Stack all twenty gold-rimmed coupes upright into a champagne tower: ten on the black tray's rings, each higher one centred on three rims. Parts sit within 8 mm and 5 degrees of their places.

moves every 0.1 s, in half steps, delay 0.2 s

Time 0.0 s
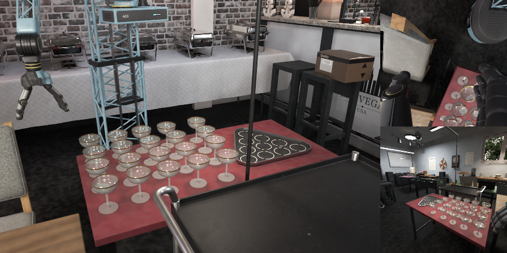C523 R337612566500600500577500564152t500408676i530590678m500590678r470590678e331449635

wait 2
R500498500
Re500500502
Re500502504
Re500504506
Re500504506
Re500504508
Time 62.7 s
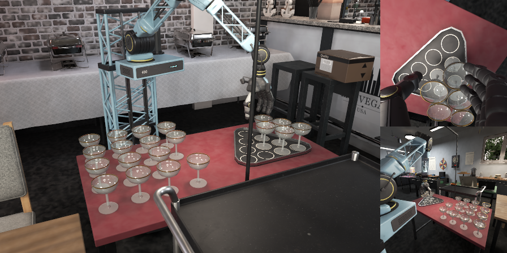C523 R573630607500600499574500567102t500437676i530554678m500563679r470554678e488487626

R394498454500494500500e427472480
R392496456500494500500e425474482
R390496454500494500500
R390496454502492502500
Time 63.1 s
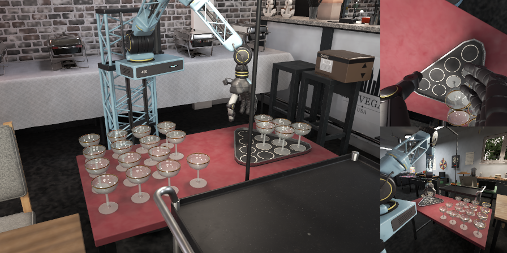C523 R551630598500600499571500571102t500437676i530554678m500563679r470554678e473481621

R392498454502492502500
R394496454500492502500
R392496454500494500500
R392496456500494500500
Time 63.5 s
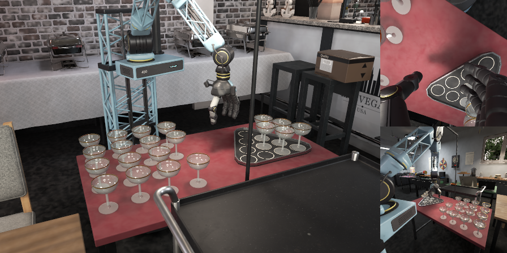C523 R530629588500600500566500575102t500437676i530554678m500563679r470554678e457476618

R392496454500494502500
R392496454500492502500
R394498456500492502500
R398498456500494500500
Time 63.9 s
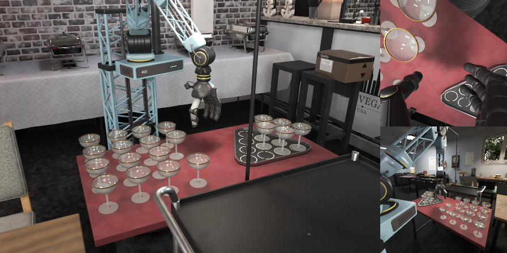C523 R508628579500600500563500578102t500437676i530554678m500563679r470554678e442472617

R406498459500494500500e430500494
R422502468500492500500e440504493
R437506475500492502500e456506494
R459510482500494502500e474508495
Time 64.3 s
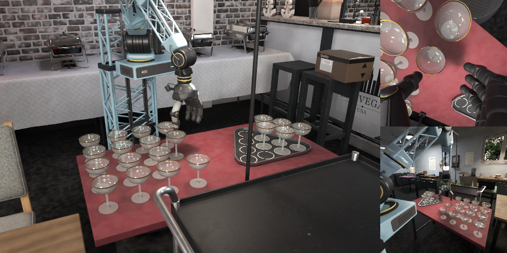C523 R488628570500600500559500581102t500437676i530554678m500563679r470554678e427471616

R475510487500494502500e484508493
R486512493500494500500e492508494
R492510498500494500500
hold
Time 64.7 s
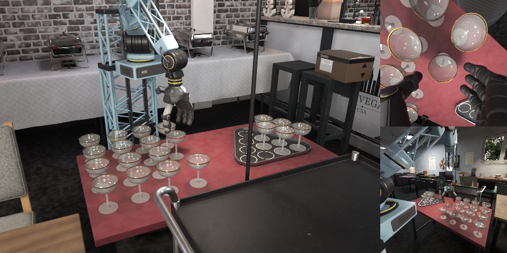C523 R480629567500600500554500584102t500437676i530554678m500563679r470554678e420473615

hold
hold
R498516502
R496532504
R496546504
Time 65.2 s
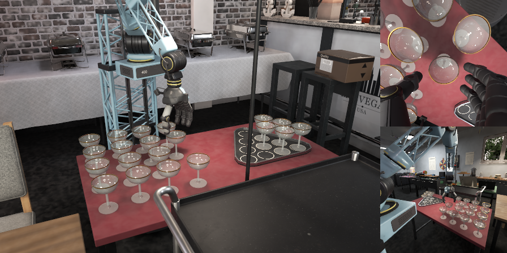C523 R479630567500600500553500585102t500437676i530554678m500563679r470554678e420474614

R498546502
R498540500
R500528500
R500512500
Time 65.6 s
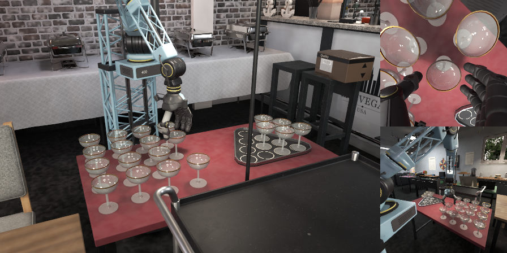C523 R478638567500600500553500585102t500437676i530554678m500563679r470554678e422478610

hold
R500500500
hold
hold
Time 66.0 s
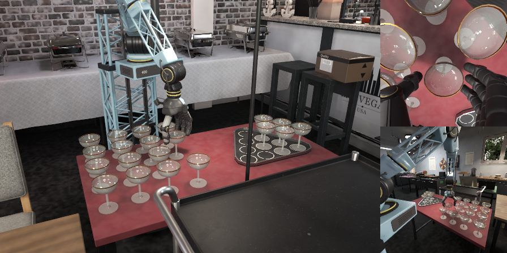C523 R478642567500600500553500585102t500437676i530554678m500563679r470554678e423480609

Rt500509500i500494500m500494500r500494500
hold
Rt500509500m500494500r500494500
Rt500509500i500495500m500494500r500495500
Rt500509500i500496500m500494500r500495500
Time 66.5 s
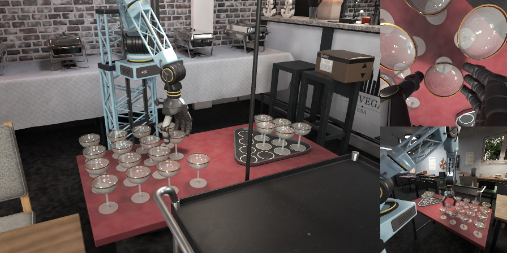C523 R478642567500600500553500585093t500442676i530551678m500559679r470550678e423480609

Rt500509500i500496500m500494500r500496500
Rt500509499i500496500m500494500r500496500
Rt500509499i500496500r500496500
Rt500509499
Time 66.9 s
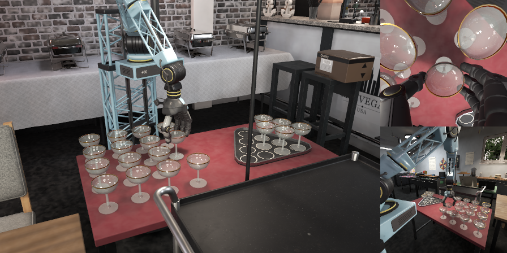C523 R478642567500600500553500585079t500451676i530545678m500554679r470546678e423480609

Rt500509499i500497500
Ri500497501
hold
Rt500509499
R500492500
R500482500
R508466502
R520454509500496500500
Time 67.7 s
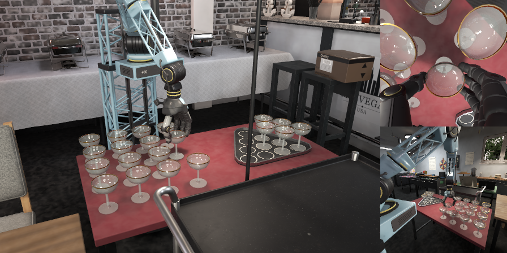C523 R478642567500600500553500585079t500452676i530542679m500554679r470546678e423480609

R541454518500488500500
R568466530500480500500
R592482537500474500500
R606490544500472500500
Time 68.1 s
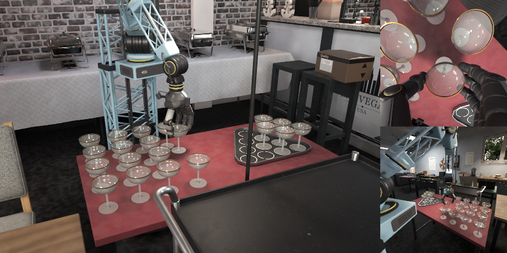C523 R482634569500600500550500587079t500452676i530542679m500554679r470546678e423475613

R608494546500472500500
R608496548500472500500e557516491
R608496546500472500500
R608496546500474500500
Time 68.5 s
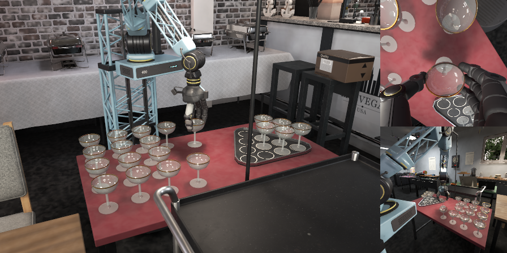C523 R502631577500600500533500594079t500452676i530542679m500554679r470546678e434475613

R610496546500474500500
R610496548500472498500
R608496546500472498500
R608494546500472498500
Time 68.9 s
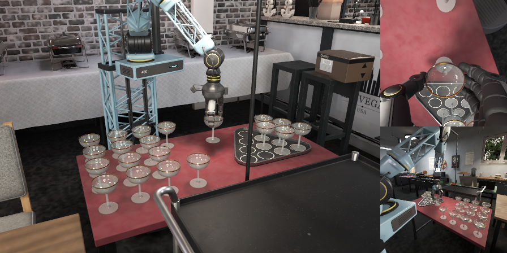C523 R524631587499600500514500599079t500452676i530542679m500554679r470546678e446479612

R606498546500472500500
R602498544500472500500
R586502539500478498500e554534497
R570506530500486498500
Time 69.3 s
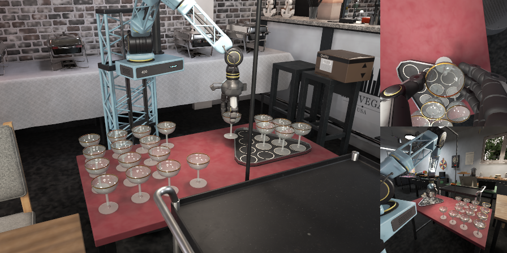C523 R546630596500600500494500600079t500452676i530542679m500554679r470546678e460485612

R549512521
R529516514
R514516507
R504514502
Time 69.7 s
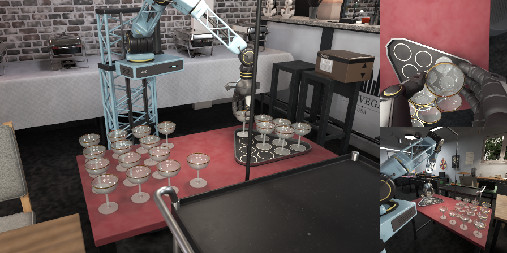C523 R561632603500600500483500599079t500452676i530542679m500554679r470546678e470491611

R500508500
hold
hold
R500498500500498500500
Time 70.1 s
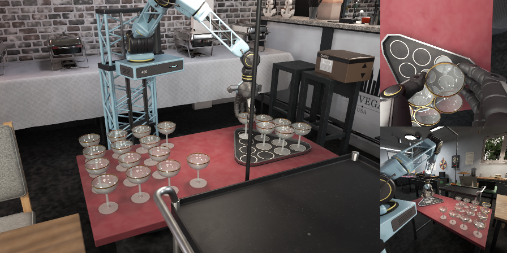C523 R563635604500600500483500599079t500452676i530542679m500554679r470546678e472493611

hold
hold
hold
R502510498
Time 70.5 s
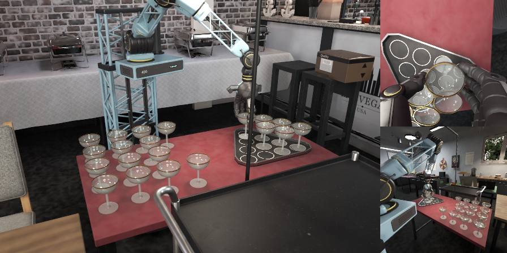C523 R563635604500600500482500598079t500452676i530542679m500554679r470546678e472493611

R504520496
R506526494
R504524494
R502518496
R500512500
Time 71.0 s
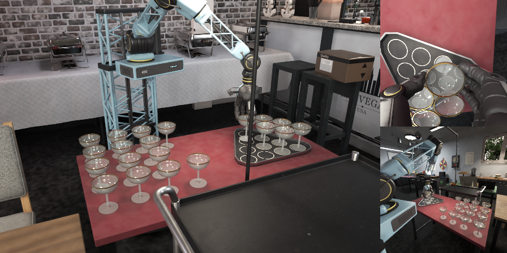C523 R564638603500600500482500598079t500452676i530542679m500554679r470546678e474495610

hold
hold
hold
Rt500491500i500506500m500506500r500506500
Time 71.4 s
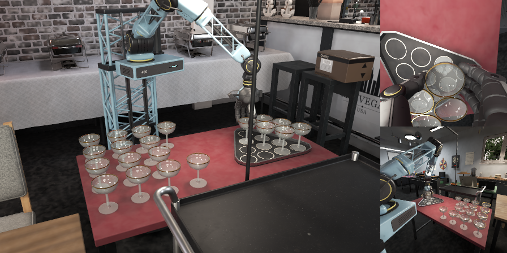C523 R564641602500600500482500598079t500452676i530542679m500554679r470546678e475497610

Rt500492500
Rt500492500m500506500r500506500
R500502500t500492500i500506500m500506500r500506500
Rt500492500i500505500m500504500r500504500
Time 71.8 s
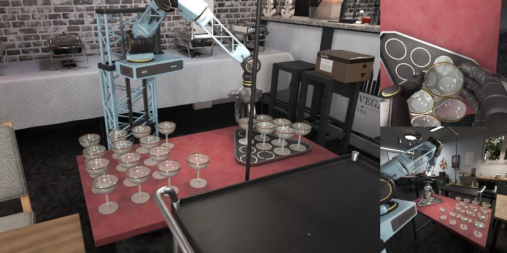C523 R564641603500600500482500598089t500446676i530547679m500559679r470550678e475497610

Rr500502500
Rt500496500i500503500
Ri500503499m500500499
hold
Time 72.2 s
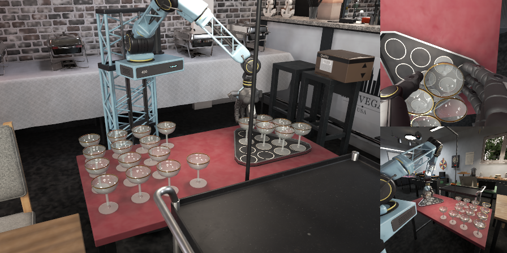C523 R564641603500600500482500598101t500438676i530552679m500563679r470554678e475497610

hold
R500488500
R500474498
R494454494500502500500
R487444483500506500500
R472448458500510500500
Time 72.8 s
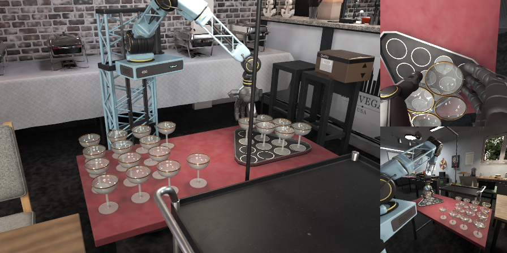C523 R564639603500600500482500598101t500438676i530554678m500563678r470554678e474496610

R457462436500514500500e451484487
R445478415500516502500
R439488409500518500500
R437496408500518500500
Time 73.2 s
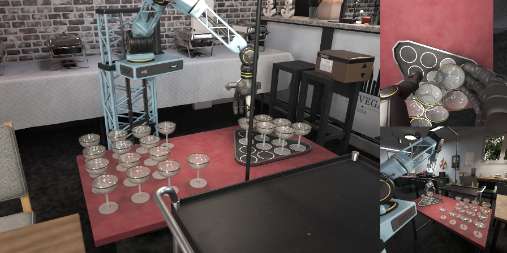C523 R559629595500600500488500599101t500438676i530554678m500563678r470554678e467490610

R435498406500518500500
R435498406500518500500
R435500406500518500500
R437500406500516500500e455518476
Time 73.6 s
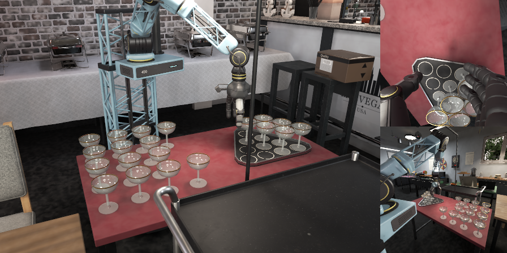C523 R546628576500600500501500600101t500438676i530554678m500563678r470554678e457491606

R437500406500516500500e457520476
R437498406500518500500e461518480
R437498406498518502500e465520480
R437500406498518502500e467524480
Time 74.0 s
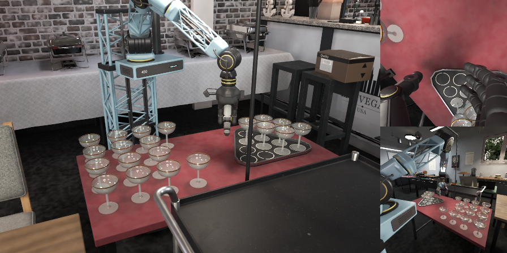C523 R533628557500600501513499599101t500438676i530554678m500563678r470554678e448494601

R437500406498518500500
R437500406500518500500
R437498408500516500500
R441500413498516500500
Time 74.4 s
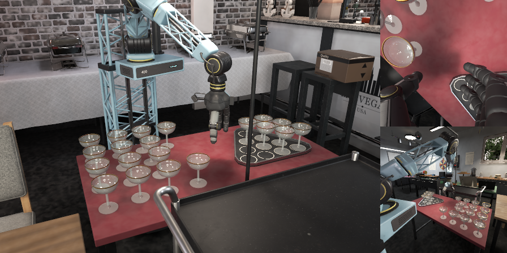C523 R521627538500600500526500597101t500438676i530554678m500563678r470554678e440499597

R446502423498518500500
R457504438498518500500
R467508450498518500500
R476512465498516502500
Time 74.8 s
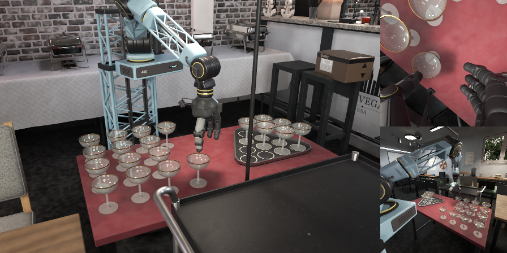C523 R509627521500600500537500593101t500438676i530554678m500563678r470554678e436505593

R485510477500516502500
R493512490500514500500
R496510496498512500500
hold
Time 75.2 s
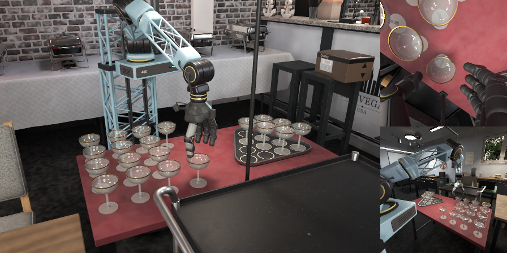C523 R503629513500600500548500588101t500438676i530554678m500563678r470554678e436509591

R502500500
R500500500500500500500
hold
hold
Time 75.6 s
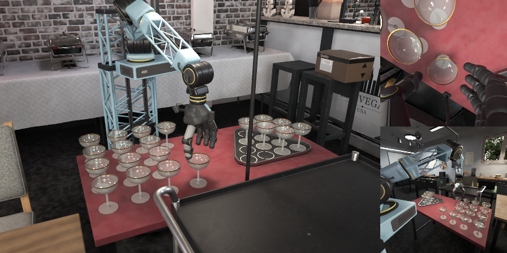C523 R503631512500600500553500585101t500438676i530554678m500563678r470554678e436509591

R502514498
R502528496
R502542496
R502544498
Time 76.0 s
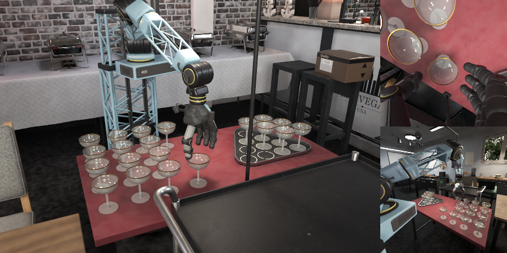C523 R503631512500600500553500585101t500438676i530554678m500563678r470554678e436510591

R500538500
R500526500e496520492
R500512500e494510496
hold
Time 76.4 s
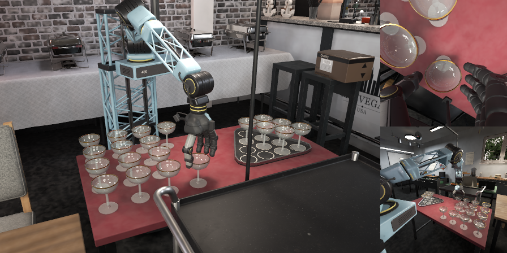C523 R503640511500600500553500585101t500438676i530554678m500563678r470554678e438515589

hold
hold
hold
Rt500509500i500494500m500494500r500494500
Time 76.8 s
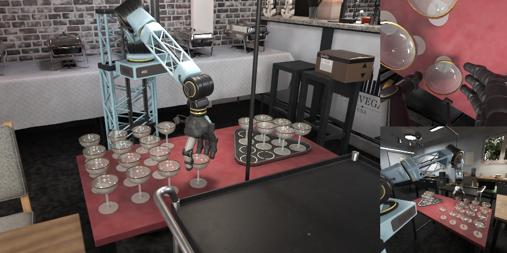C523 R503641511500600500553500585101t500438676i530554678m500563678r470554678e437516588

hold
Rt500509500i500494500m500494500r500494500
Rt500509500i500495500m500494500r500494500
Rt500509500i500495500m500494500r500494500
Rt500509500i500495500m500494500r500495500
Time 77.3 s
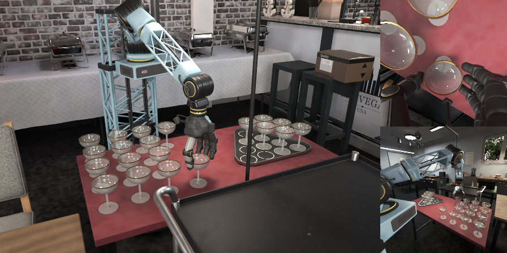C523 R503641511500600500553500585089t500445676i530549678m500557678r470549678e437516588

Rt500509499i500496500m500494500r500495500
Rt500509499i500496500r500494499
Rt500509499i500496500
Rt500509499
hold
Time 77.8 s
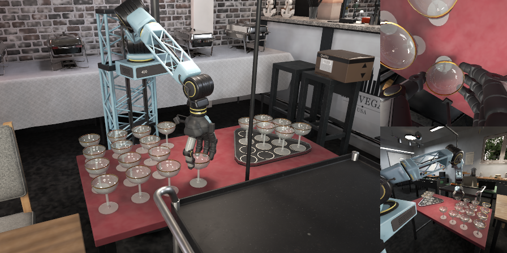C523 R503641511500600500553500585079t500451676i530543678m500554678r470545678e437516588

hold
R500488500
R500472502
R504450508
R511434521502502500500
R528430546502504500500
R540440572500506500500
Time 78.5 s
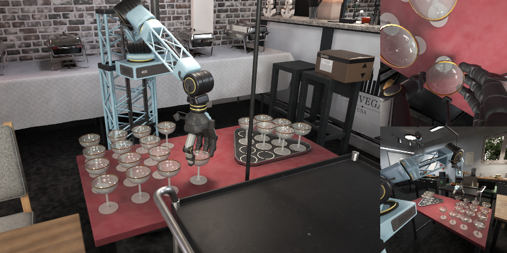C523 R503637512500600500553500585079t500451676i530543678m500554678r470545678e437513590

R549452591500506500500
R553460597500506500500
R553466599502506500500
R553468599502506500500e518448537
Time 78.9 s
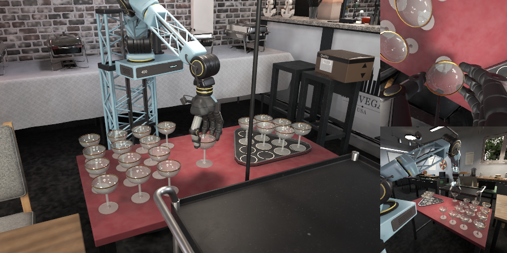C523 R510625525500600499555501583079t500451676i530543678m500554678r470545678e438499596

R555468599502506500500e518452535
R553470599502506500500
R555470599502506500500
R555470599502506500500
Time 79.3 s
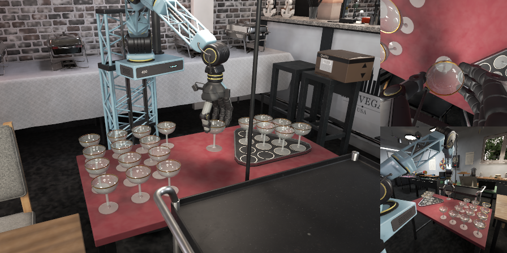C523 R521618545500600499559501581079t500451676i530543678m500554678r470545678e443488604

R555470599502506500500
R553470599502506500500
R555470601500506500500
R555470601500506500500
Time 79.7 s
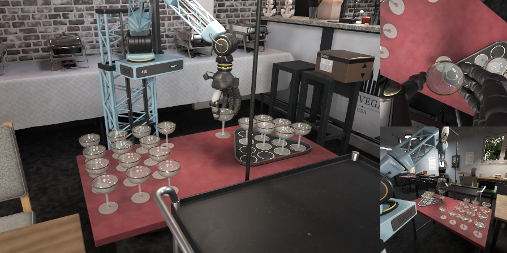C523 R532612565500600500563500578079t500451676i530543678m500554678r470545678e449478613

R553472601502506500500
R553474599502506500500e526478537
R555478599502506500500
R555482601502506500500
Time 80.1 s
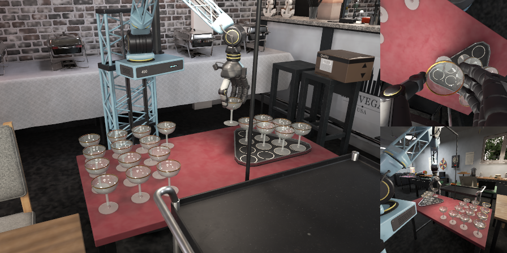C523 R543607585500600500566501575079t500451676i530543678m500554678r470545678e456471623

R557486601500506500500
R555494601500506498500
R553510601502506498500
R549524593502506500500
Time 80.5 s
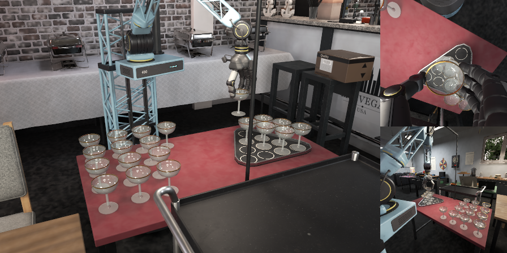C523 R554603606500600500570501572079t500451676i530543678m500554678r470545678e463467631

R540548574502506500500
R529568554500506500500
R515586527500506500500
R505592510500506498500
